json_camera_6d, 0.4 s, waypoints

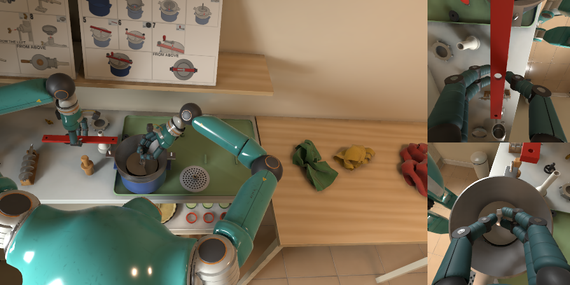R -246 39 1045, -74 56 38, -32 -79 53, 4, tips 0 -10 145, 12 12 146, -12 9 146. L -447 -13 994, -13 60 79, 6 80 -60, 20, tips 0 18 145, 12 -20 146, -12 -20 146. Base. Camera 1033, 13 -60 -79
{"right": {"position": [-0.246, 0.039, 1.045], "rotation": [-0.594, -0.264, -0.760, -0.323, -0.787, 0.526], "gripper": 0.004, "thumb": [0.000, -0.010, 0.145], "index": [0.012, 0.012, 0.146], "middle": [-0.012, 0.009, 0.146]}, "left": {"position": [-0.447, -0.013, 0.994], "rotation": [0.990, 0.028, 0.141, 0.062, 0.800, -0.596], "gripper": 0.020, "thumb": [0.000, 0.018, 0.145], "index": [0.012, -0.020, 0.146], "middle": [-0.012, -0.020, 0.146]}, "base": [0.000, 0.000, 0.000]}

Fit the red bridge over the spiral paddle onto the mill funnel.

{"right": {"position": [-0.245, 0.038, 1.044], "rotation": [-0.594, -0.264, -0.760, -0.323, -0.787, 0.526], "gripper": 0.009, "thumb": [0.000, -0.013, 0.145], "index": [0.012, 0.016, 0.146], "middle": [-0.012, 0.013, 0.146]}, "left": {"position": [-0.447, -0.013, 0.994], "rotation": [0.989, 0.017, 0.147, 0.074, 0.802, -0.593], "gripper": 0.006, "thumb": [0.000, 0.001, 0.138], "index": [0.012, -0.004, 0.140], "middle": [-0.012, -0.004, 0.140]}, "base": [0.000, 0.000, 0.000]}
